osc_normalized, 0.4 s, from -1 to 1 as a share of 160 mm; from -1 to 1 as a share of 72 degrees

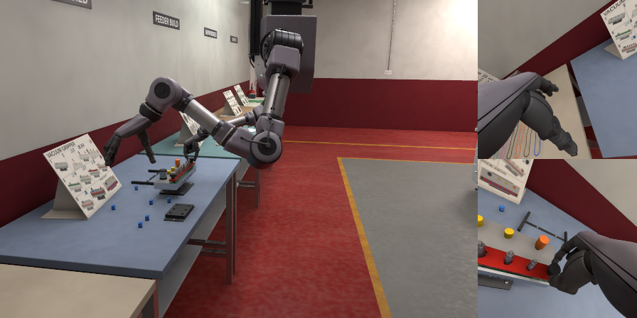R 355 -504 120, 0 1 -100, 86 -52 -1, 9, tips 14 30 124, 22 64 125, 5 45 63, -12 42 56, -28 40 51. L 498 375 336, 0 0 -100, -100 0 0, 96, tips 15 12 123, 26 -105 124, 5 -106 125, -16 -106 122, -40 -102 103. Base. Camera 293 1498 615, -9 -97 -24, -100 9 1

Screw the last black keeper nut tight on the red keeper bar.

[-0.014, 0.009, -0.002, -0.002, -0.001, -0.639, 1.00, 0.000, 0.000, 0.000, 0.000, 0.001, 0.002, 0.000, 0.000, 0.000, 0.000, 0.000, 0.000, 0.000, 0.000, 0.000, 0.000, 0.000, 0.000, 0.000, 0.000, 0.000, -1.00, 0.000, 0.000, 0.000, 0.000, 0.000, 0.000, 0.000, 0.000, 0.000, 0.000, 0.000, 0.000, 0.000, 0.000, 0.000, 0.000, 0.000, 0.000]
